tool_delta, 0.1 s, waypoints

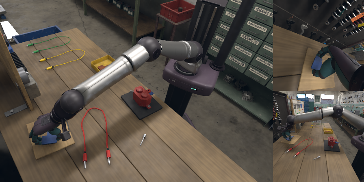R -277 706 408, -3 100 9, -97 -1 -23, 51, tips 15 14 124, 24 80 125, 6 80 125, -10 41 57, -22 41 52. Base. Camera 741, 7 71 71, 100 -9 0

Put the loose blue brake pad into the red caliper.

R481512494501503500486t501514498i499492499m500493498r500501499l501499500 B500500500
